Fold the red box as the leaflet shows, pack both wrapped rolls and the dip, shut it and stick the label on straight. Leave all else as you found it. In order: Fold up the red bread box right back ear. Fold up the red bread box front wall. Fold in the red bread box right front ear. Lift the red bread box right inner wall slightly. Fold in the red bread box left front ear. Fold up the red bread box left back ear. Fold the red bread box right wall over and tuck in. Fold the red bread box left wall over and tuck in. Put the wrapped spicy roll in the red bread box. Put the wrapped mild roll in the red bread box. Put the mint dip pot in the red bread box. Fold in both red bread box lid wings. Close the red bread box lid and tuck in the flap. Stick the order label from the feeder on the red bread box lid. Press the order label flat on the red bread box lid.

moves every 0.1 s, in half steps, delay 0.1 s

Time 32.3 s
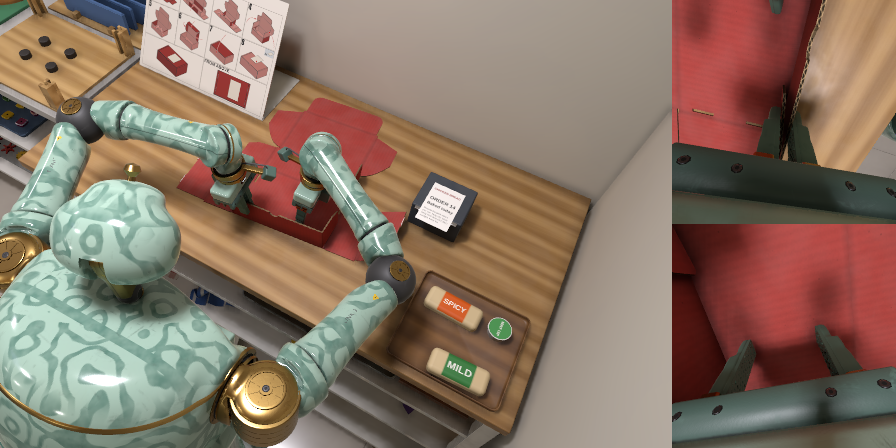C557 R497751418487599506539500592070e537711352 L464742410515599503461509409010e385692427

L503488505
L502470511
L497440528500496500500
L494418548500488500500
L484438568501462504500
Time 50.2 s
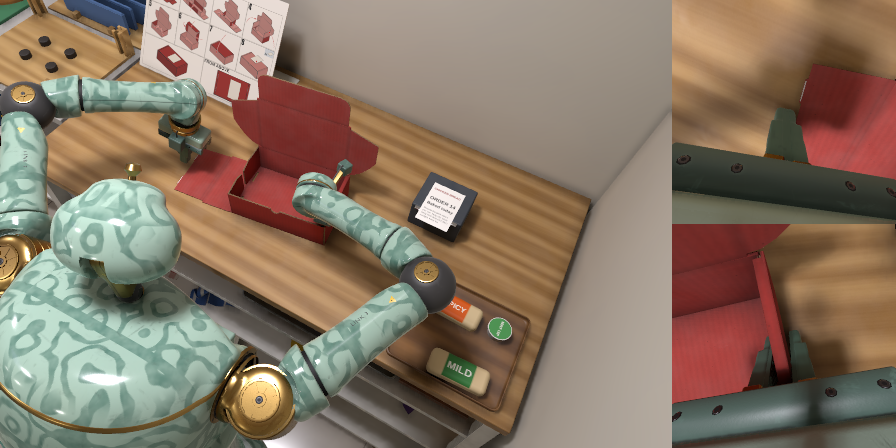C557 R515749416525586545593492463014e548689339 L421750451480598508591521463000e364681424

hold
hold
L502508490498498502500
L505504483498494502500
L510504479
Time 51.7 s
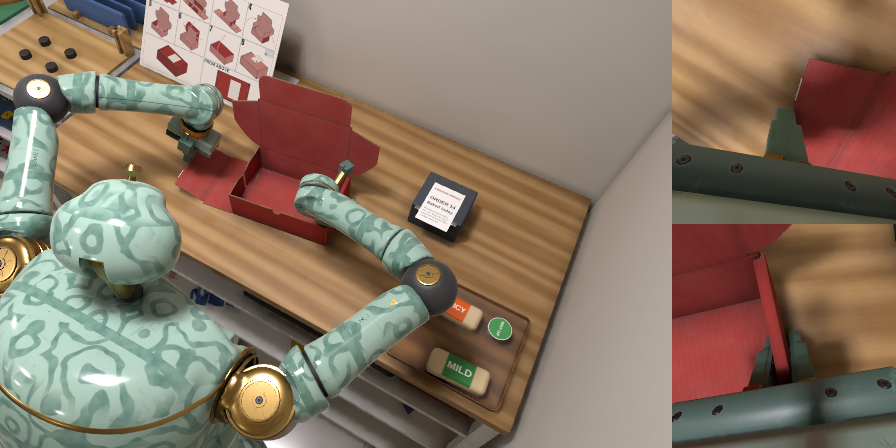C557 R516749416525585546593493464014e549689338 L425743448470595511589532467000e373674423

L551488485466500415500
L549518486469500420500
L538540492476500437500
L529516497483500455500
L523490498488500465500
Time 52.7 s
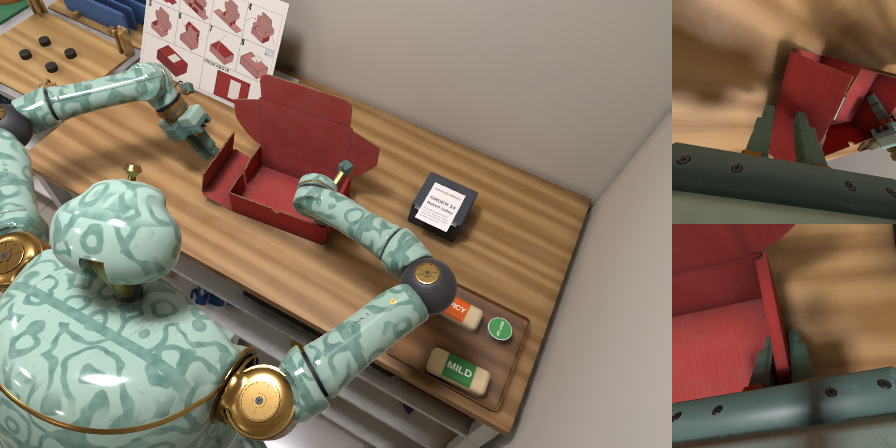C557 R515748416525585545593492463013e549689338 L442737444552583479578444471034e349694422

hold
hold
L506502499500500500494
L535500488499500496500
L563500476496500489487
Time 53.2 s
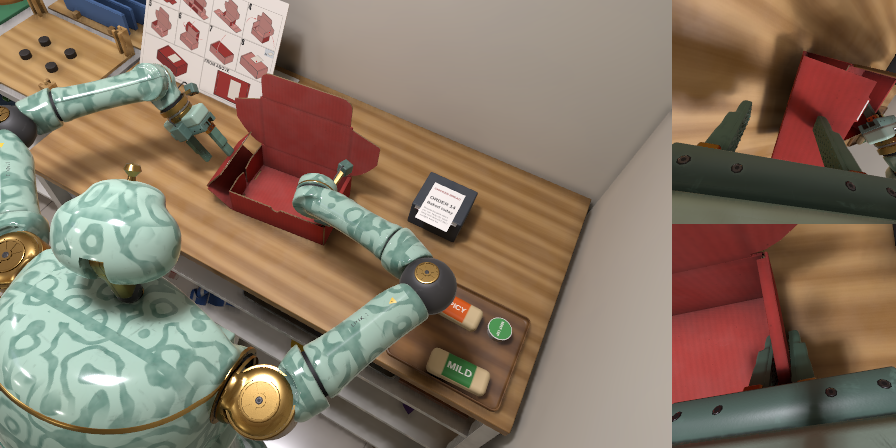C557 R515748416526585545593492463013e549689338 L446736444556580478575440472071e350695422

L569500475496500487500
L561502478496500489500
L552506481497500493500
L544512483
L537512488503500505500
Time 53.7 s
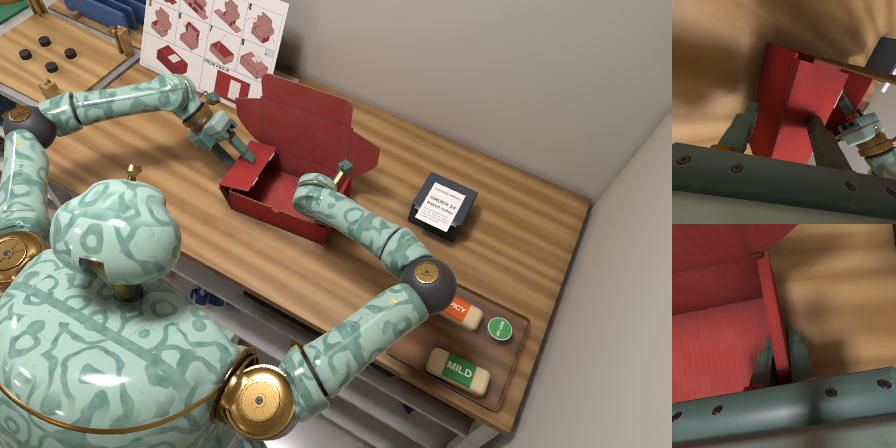C557 R515748416526585545592492463013e549689338 L461736438563574475569432474058e358697425

L530508491504498511497e537482506
L517504495e522480502
L507504497
R500510502 L505502497500500500507
hold
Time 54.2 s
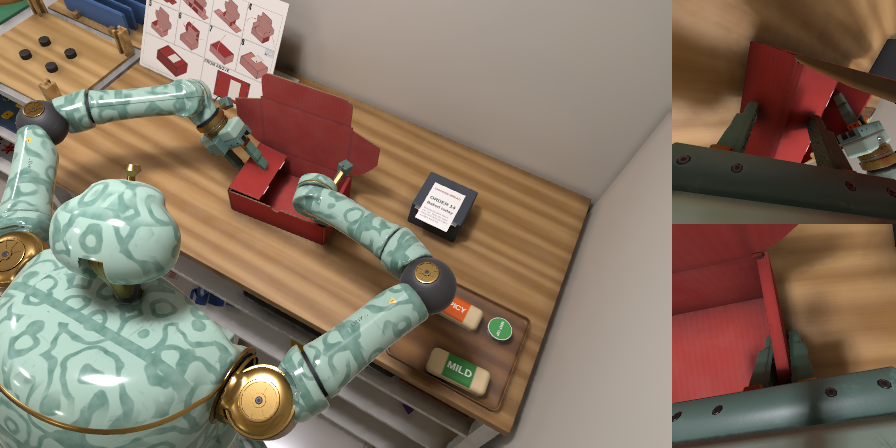C557 R515748416526585545593492463013e549689338 L467738436559577477572436473059e365694426

L505502497
hold
hold
L507510505506506521504
L510518512517510544490
L508520512523506555490
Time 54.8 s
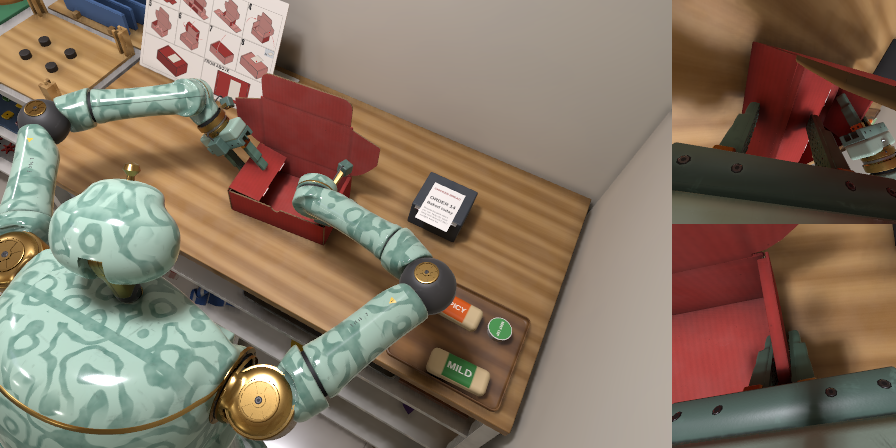C557 R515748416526585545592492463013e549689338 L467739436553582478576442471052e368692426

R500510502503498496507 L499518508523502555490
L491518507522500550490
L486520508523500541490
L484522509536498525490
L482524509551498509485
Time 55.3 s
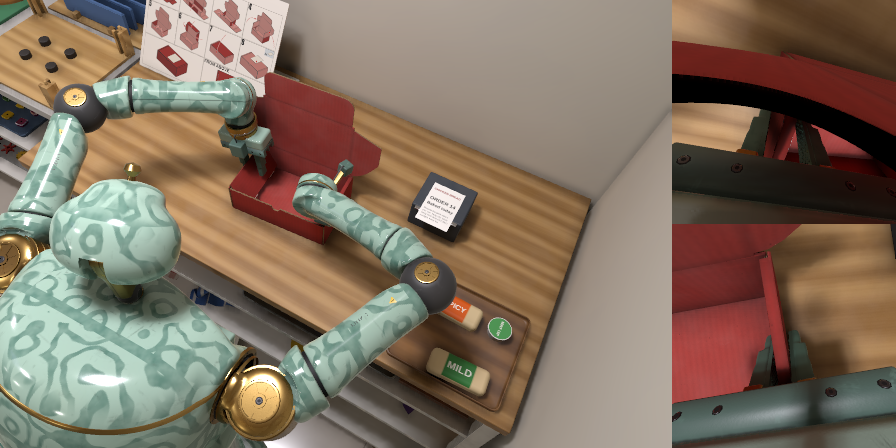C557 R516748416526585545592492462013e548689339 L466743438510599496591490461029e390680424

L483524507559500500500
L489522506558502496493
L493522503550502492500e504476490
L496526499538502490500
L498522498521500494500
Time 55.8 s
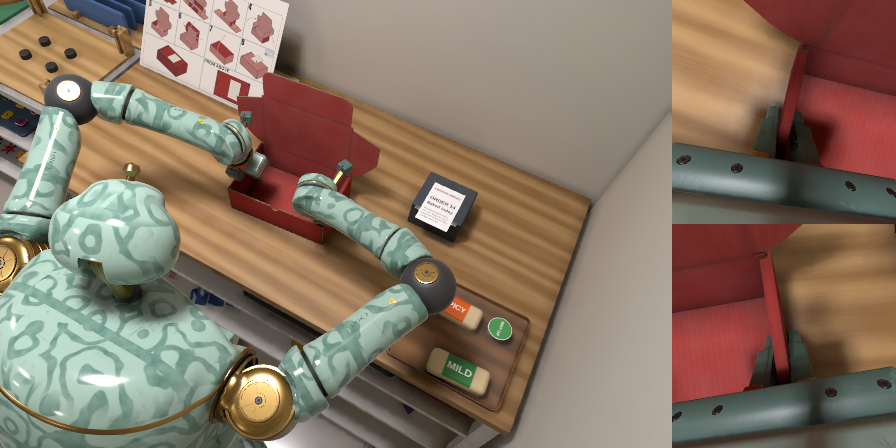C557 R515748416525585546593492463013e549689338 L463746440511589543592508460015e389672421

R504510503501502496500 L498516498
hold
hold
hold
hold
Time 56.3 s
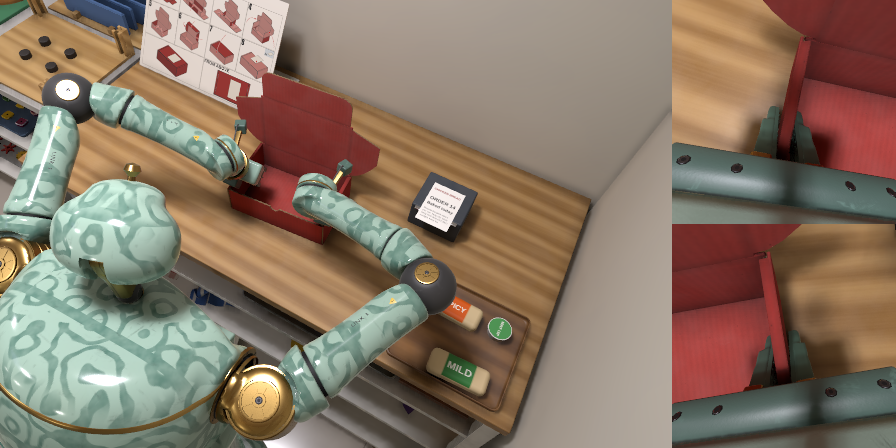C557 R515748416525585546593492463013e549689338 L463748440515585551592507460013e388672421

R503504505501504496522 L496514499504498511510
R503496509500504498524 L494516501507498515507
R503472509502504500500 L494520501507498515500
R501444506504502503500 L496522499506498511500
R500406498 L498524500505498507500
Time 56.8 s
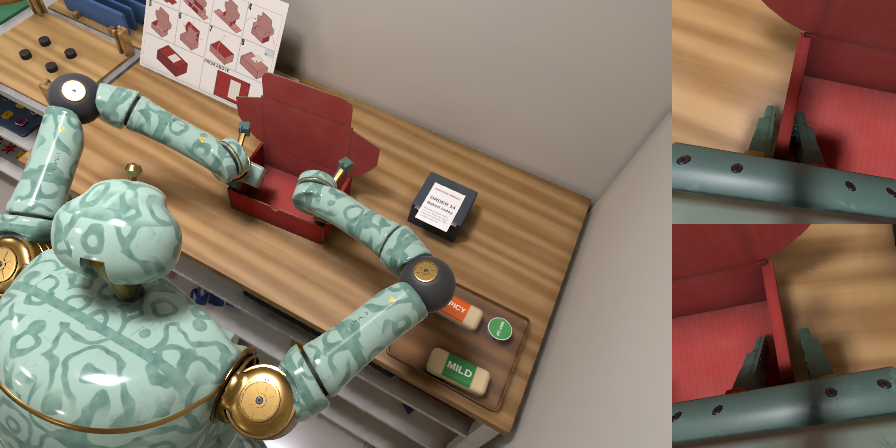C557 R515746417525585545592493462037e548688339 L462749440509585552591515460020e392671420

R506388491 L498530500505498505500
R530404467496490499500
R559436441490476498532 L498526500504498503489
R581470421480458497500 L502516498501498492500
R590492414472444495500 L504508499499498484500
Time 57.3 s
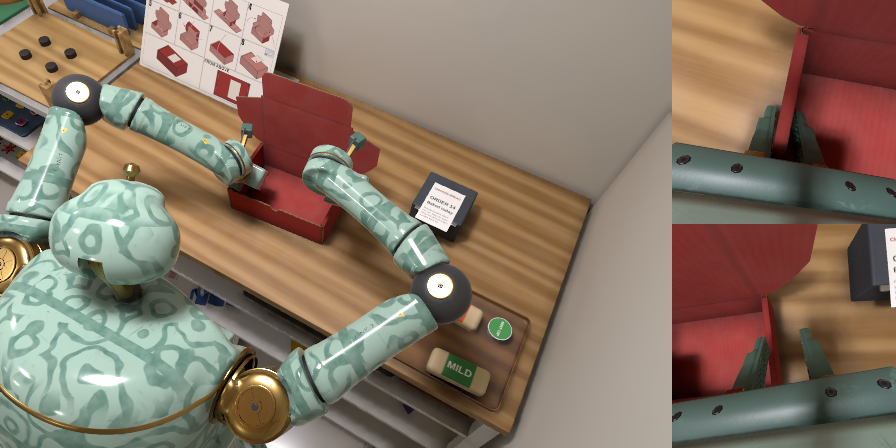C557 R521723410521586546595492470041e552678327 L462749440507585552590517460019e393671420

R595502411470438495500 L504506501500498488500
R595502407470436495500
R593502407470434495500
R593504408468434495500
R593504407469434493500
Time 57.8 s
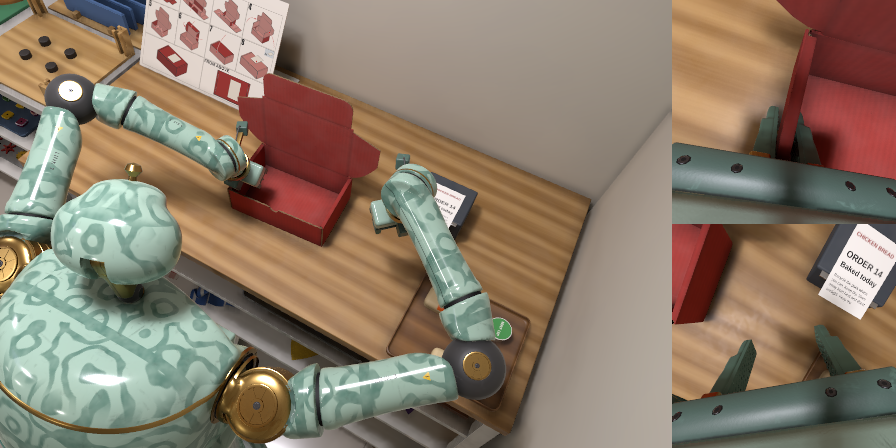C557 R545721386504595531595487528069e562686302 L463749439514586549592507461014e389673421

R593504407471436493500
R595504407471436493500
R590512412470438495500
R571546429478456496500
R549578452487476496500
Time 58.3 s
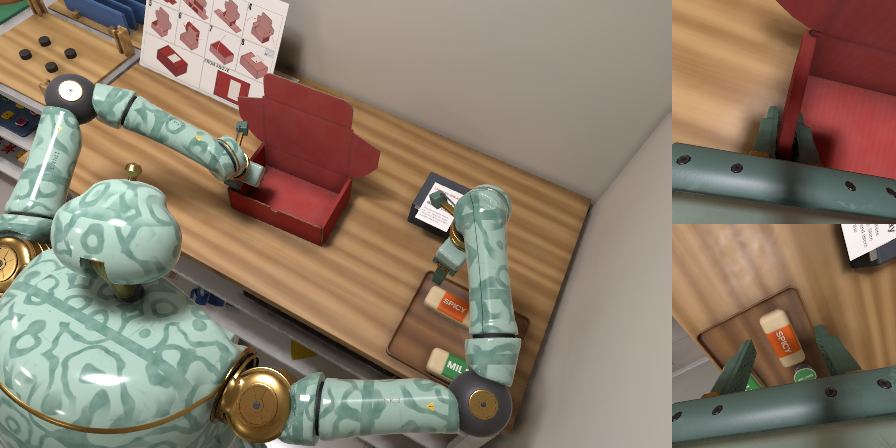C557 R570722363499600506562496578069e563690292 L463749439514586549592507460014e389673421

R525560474
R508522491
R500502500
hold
hold
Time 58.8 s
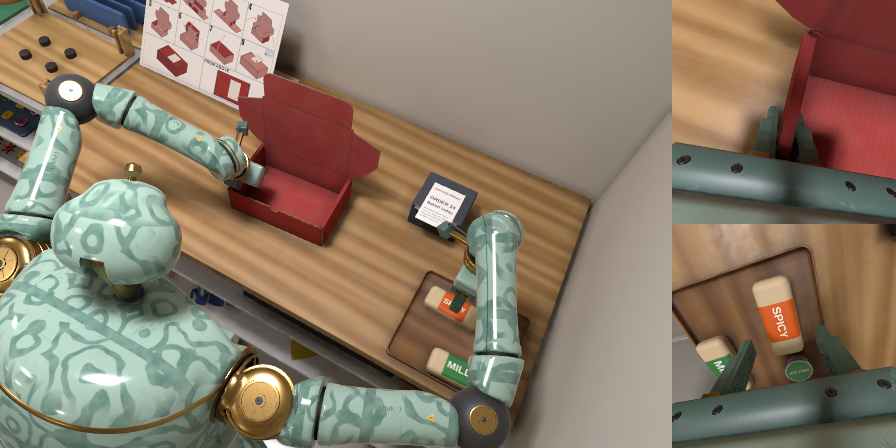C557 R576733356500600500553500585069e563695288 L463749439514586549591507460014e389673421

hold
hold
R498500500
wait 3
R496530499500498502500e499504492 L498506502506500501507
R492558497500496502497
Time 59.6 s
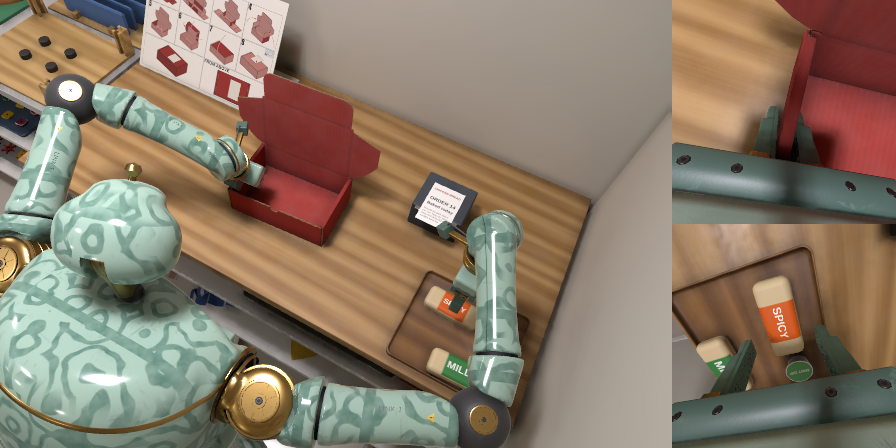C557 R576733356500600500553500585069e563695287 L463749439514586549591507460014e389673421

R495564495
R498552498500498500497
R500538500
R500526500500500500497
R500512500
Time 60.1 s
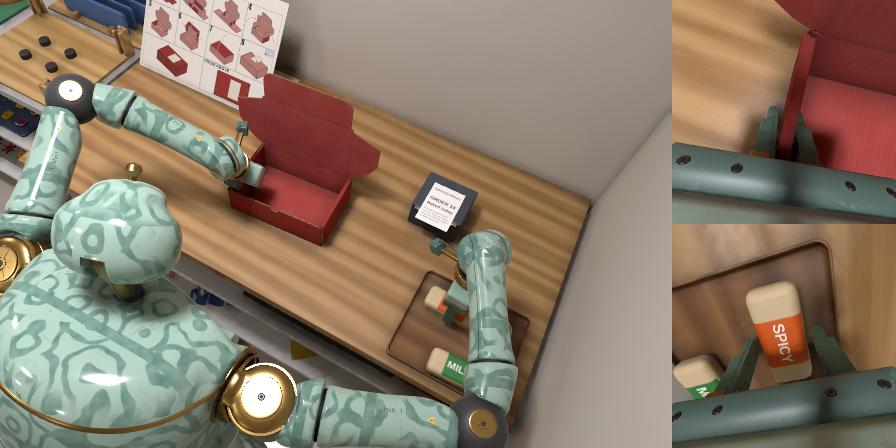C557 R575747356499600499551501586059e563698285 L463749439514586549591508460014e389673421

R498504500500500500497
L498508502506498501500
R500500500500500500497
hold
R500500500500500500497
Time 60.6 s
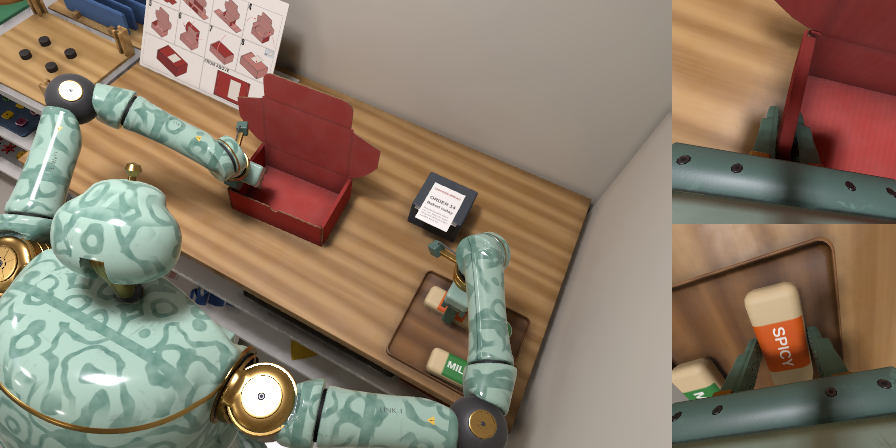C557 R575749356499600499551501586054e563699285 L463749439514586549591508460014e389673421

hold
R500498500500500500497
hold
R500490500500500500497 L498506502506498501519
R500446500 L498502502
R497400504 L500494502506498499505
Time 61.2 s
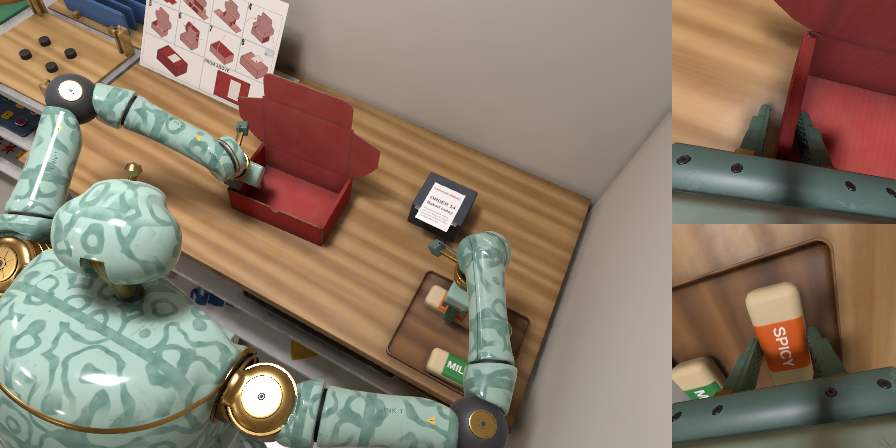C557 R575747355499600499551501586051e563699285 L463749440514586549591508460033e389672421

R483380513500508500500 L500470500503500496500
R469392529500516500500 L500442500501500494500
R442428553500530498500 L494408499
R420466575500542498500 L486390500501506496500
R408490584500548500500e489458573 L475404506497536495500
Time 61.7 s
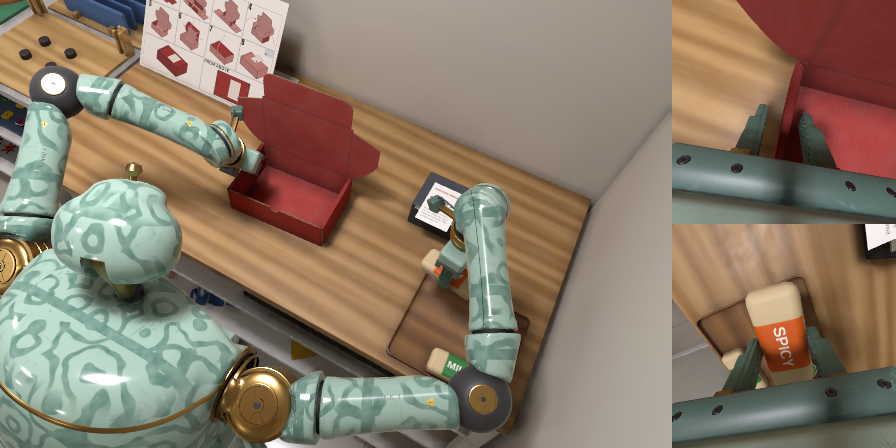C557 R566722364500600500565500576051e563689293 L463734440516585550592506460036e385667419

R408498586500550500500 L461432514497568493508
R406500587500550500500 L450452522497584491500
R406500587502550500500 L445460527497588491500
R408500588502550500500 L444462529497590491500
R408500586502550500500 L450464532499588492500
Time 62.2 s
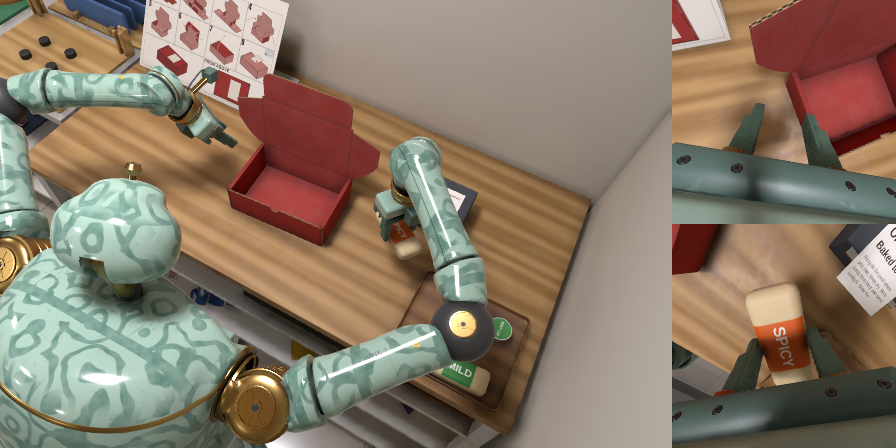C557 R542722387500600499592500539051e557679315 L451718445548584525548499412044e355675419

R406500585502550500500 L468476545499588492500
R406502583502548500500 L492488557499586492500
R408504575502546500500 L518504560499578492500
R408506565502544500500 L535514557501568494500
R400506560502546500500 L530514538501546496500
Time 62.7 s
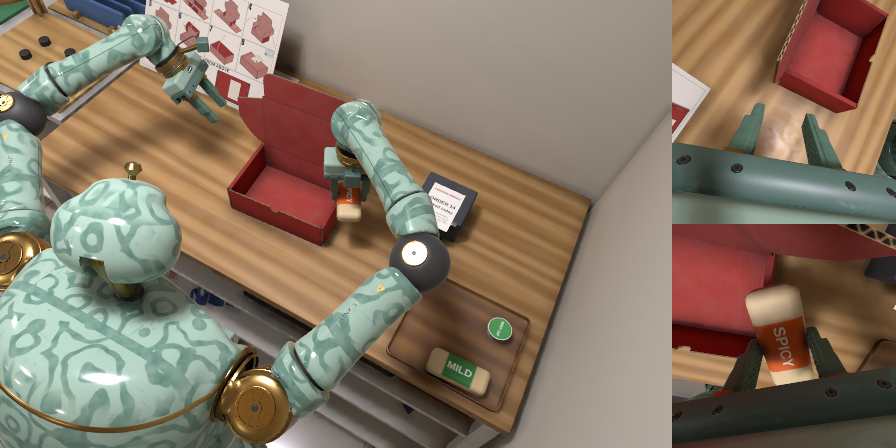C557 R517723408500600499600500495051e542671339 L448714459557580482474496403044e357687423

R392508559502548500500 L516508513
R387508558502540500500
R385508557502526500500
R387510558504514501500e412534564
R389510558e410556566
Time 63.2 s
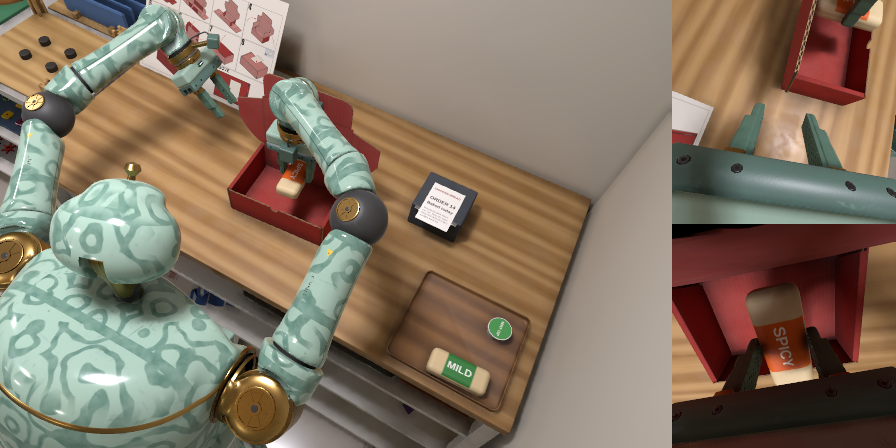C557 R488725424501600499593499462051e519669357 L451716462555579474461497408044e370689426

R422508541502500502500e431548545 L500498500
R465504516
hold
hold
hold
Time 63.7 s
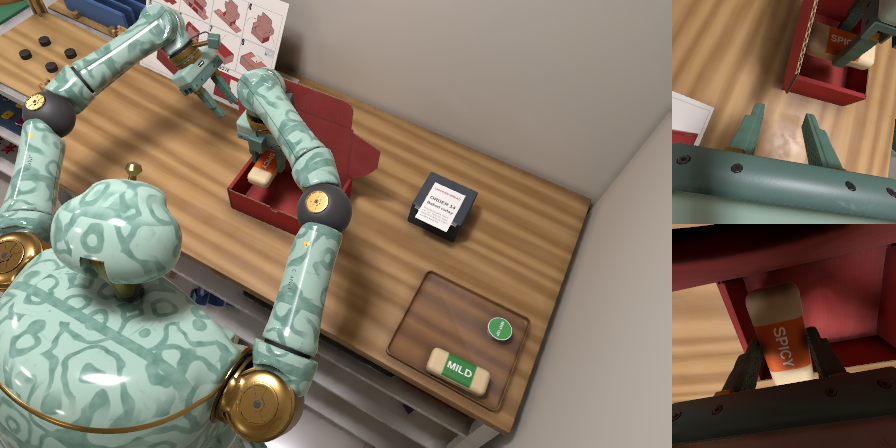C557 R475726431500600500592500461051e505677366 L451716462555580474461497408044e370689426

R498498500
L499498496
L497498495
L497498495
hold
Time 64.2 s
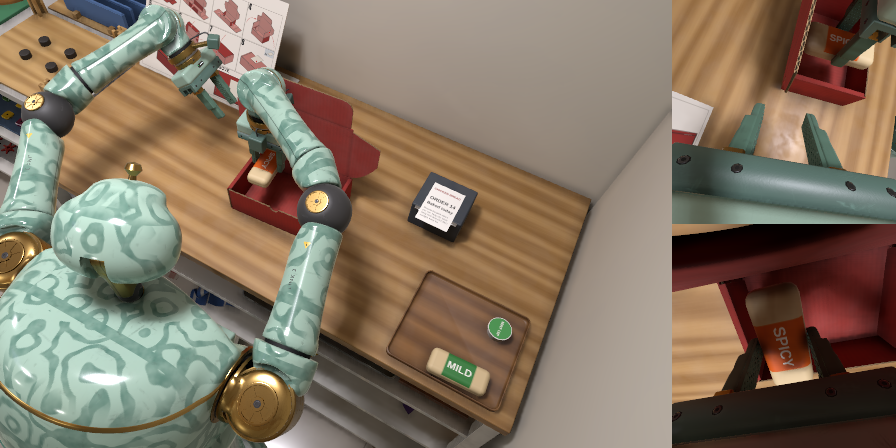C557 R475726431500600500592500462051e505677366 L450716462555580474461497408044e369689426

hold
hold
R501540496500504500500
R501580494500508500500
R501592496
R500576498 L500498500
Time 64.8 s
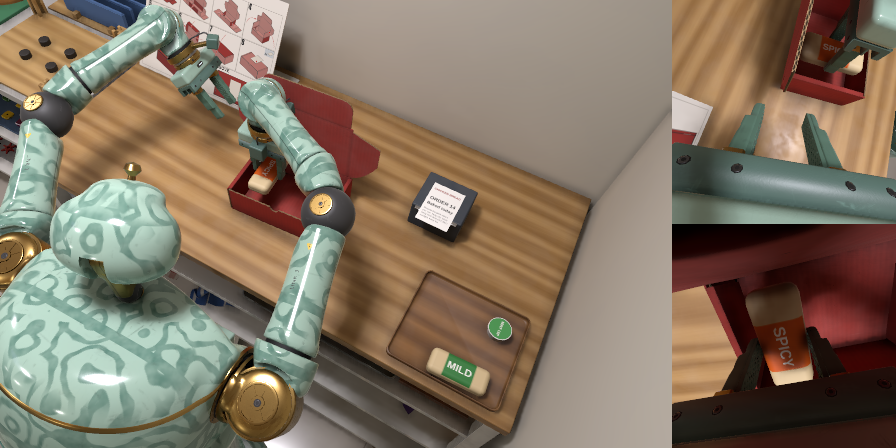C557 R475735430500600500591500459051e508681366 L450716461555580474461497408044e369689426

R498554498
R498534498500500500511
R500516498
hold
hold
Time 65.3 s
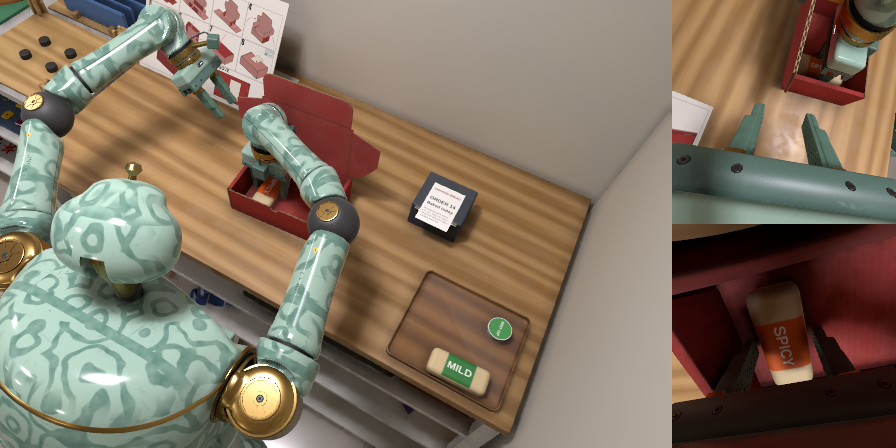C557 R475749430500600500591500458062e510689367 L450716462555580474461497408044e369689426

R498490498
R498446500
R502400498
R512382490
R526392476
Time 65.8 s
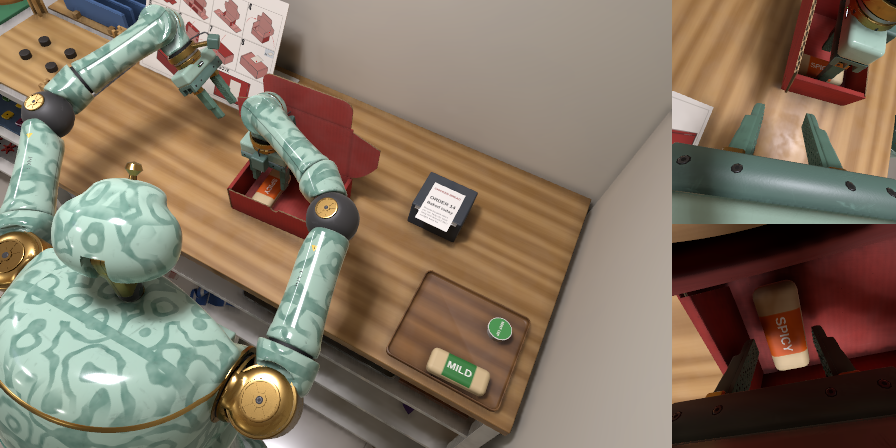C557 R475738430500600500591500458062e509683366 L450716462555580474461497408044e369689426

R558432455500492500500
R584472435500484500506
R598496424498472500500
R601502422498462500500
R601504422498456500500
